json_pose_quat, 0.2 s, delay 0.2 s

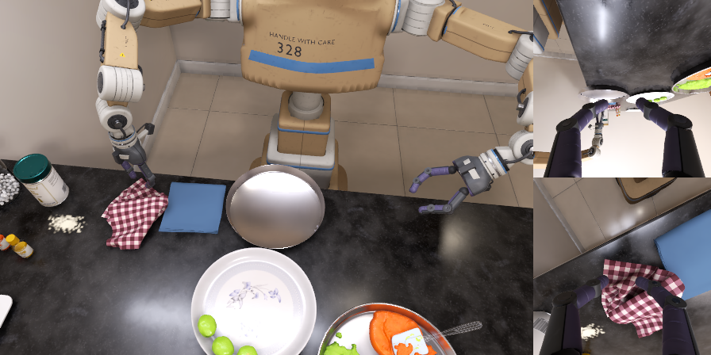R 474 -422 48, 4 -2 -100, 47 88 0, 39, tips 0 -28 146, 0 27 147. L 506 275 124, 20 -74 -64, 97 25 1, 40, tips 0 28 146, 0 -28 146. Camera 1024 -19 867, -58 -7 -81, -11 99 0
{"right": {"position": [0.474, -0.422, 0.048], "rotation": [0.020, 0.240, 0.971, -0.006], "gripper": 0.039, "thumb": [0.000, -0.028, 0.146], "index": [0.000, 0.027, 0.147]}, "left": {"position": [0.506, 0.275, 0.124], "rotation": [0.337, 0.556, 0.716, -0.255], "gripper": 0.040, "thumb": [0.000, 0.028, 0.146], "index": [0.000, -0.028, 0.146]}}

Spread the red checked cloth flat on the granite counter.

{"right": {"position": [0.474, -0.422, 0.016], "rotation": [0.005, 0.219, 0.976, -0.002], "index": [0.000, 0.028, 0.147]}}
